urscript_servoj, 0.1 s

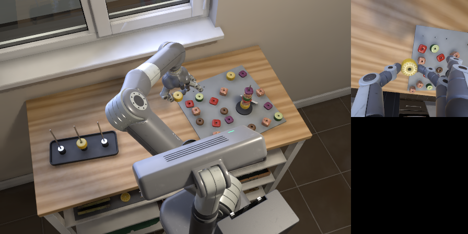R joints -37 52 -70 105 32 70 18, 582 -143 1008, 1 -11 -99, 2 -99 11, 38, tips 0 -32 175, 30 100 175, 0 29 178, -30 99 175. Torso joints 816. Base. Camera -228 314 2266, 48 -26 -84, -48 -88 0
servoj([-0.6465, 0.9101, -1.2196, 1.8342, 0.5545, 1.2268, 0.3120])
rq_move(191)
set_thumb([0.000, -0.032, 0.175])
set_index([0.030, 0.100, 0.175])
set_middle([0.000, 0.029, 0.178])
set_ring([-0.030, 0.099, 0.175])
set_torso([0.816])
set_base([0.000, 0.000, 0.0000])

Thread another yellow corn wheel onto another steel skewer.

servoj([-0.7952, 0.9157, -1.2763, 1.8353, 0.5120, 1.3066, 0.4797])
rq_move(215)
set_thumb([0.000, -0.025, 0.173])
set_middle([0.000, 0.019, 0.175])
